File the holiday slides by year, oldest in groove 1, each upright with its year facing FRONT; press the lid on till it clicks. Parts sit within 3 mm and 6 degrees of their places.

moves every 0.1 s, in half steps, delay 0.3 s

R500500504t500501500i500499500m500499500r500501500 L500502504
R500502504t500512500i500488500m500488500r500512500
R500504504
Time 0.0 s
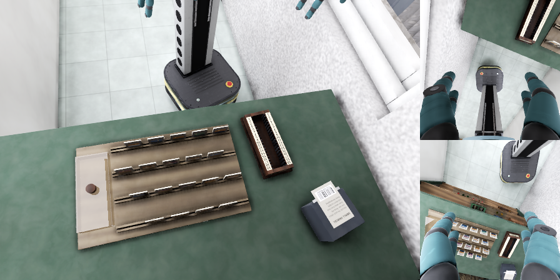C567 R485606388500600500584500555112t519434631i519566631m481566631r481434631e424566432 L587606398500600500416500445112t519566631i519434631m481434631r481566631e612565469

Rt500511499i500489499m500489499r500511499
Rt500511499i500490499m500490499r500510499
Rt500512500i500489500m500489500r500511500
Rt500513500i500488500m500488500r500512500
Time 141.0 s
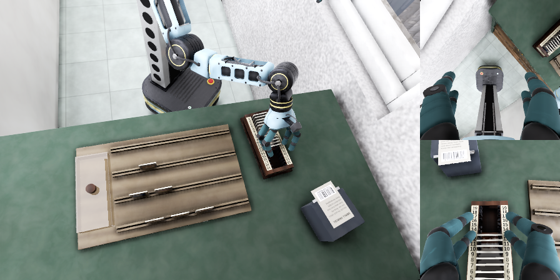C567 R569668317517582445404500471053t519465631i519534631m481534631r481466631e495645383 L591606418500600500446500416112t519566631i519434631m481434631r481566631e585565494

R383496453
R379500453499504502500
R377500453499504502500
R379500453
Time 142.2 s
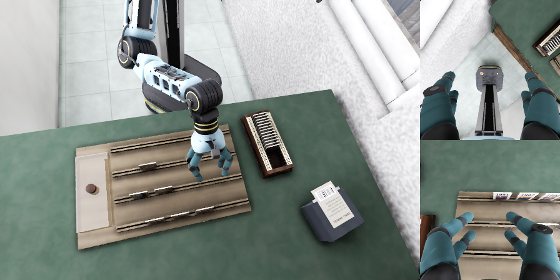C567 R513663294515582444403501475054t519465631i519535631m481534631r481466631e459647379 L591606418500600500446500416112t519566631i519434631m481434631r481566631e585565494

R419510470499504502500
R440518479e479492499
R462524489
R479528495
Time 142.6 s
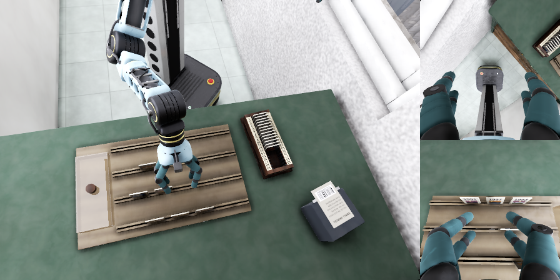C567 R493664286514582444403501477054t519465631i519535631m481534631r481466631e451645380 L591606418500600500446500416112t519566631i519434631m481434631r481566631e585565494

R492522499
hold
hold
hold
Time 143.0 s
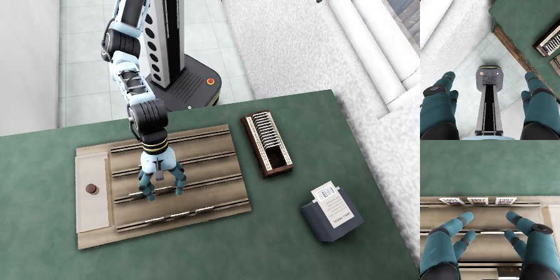C567 R485667283513582444402500478054t519465631i519535631m481534631r481466631e448645381 L591606418500600500446500416112t519566631i519434631m481434631r481566631e585565494

hold
R497510501
R496520499
R496524499
R497522501t500504500i500496500m500497500r500503500
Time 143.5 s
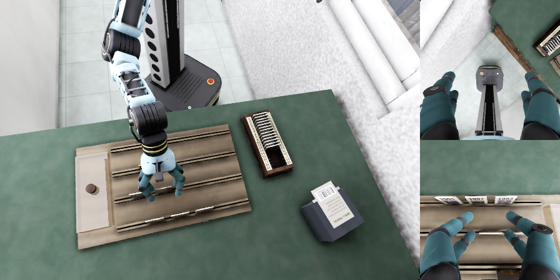C567 R485669282512582444402500478054t519465631i519535631m481534631r481466631e448645381 L591606418500600500446500416112t519566631i519434631m481434631r481566631e585565494

R497516503i500494499m500495499r500505499
R499510504i500497500m500497500r500503500
Rt500503500i500496500m500495500r500505500
Rt500501500i500501500m500499500r500501500
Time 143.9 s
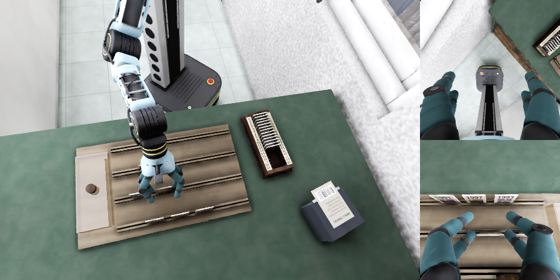C567 R484672282512582444402500478053t519465631i519534631m481534631r481466631e449646382 L591606418500600500446500416112t519566631i519434631m481434631r481566631e585565494

R499500502i500501500m500499500r500501500
hold
hold
R499490502m500498500
R499478504r500502500
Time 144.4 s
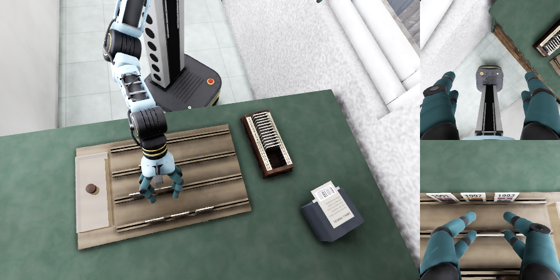C567 R484674282512582444402500478045t519469631i519531631m481532631r481468631e449646382 L591606418500600500446500416112t519566631i519434631m481434631r481566631e585565494

R501454504
R502434505
R514426507
R530432512501500498500m500497500
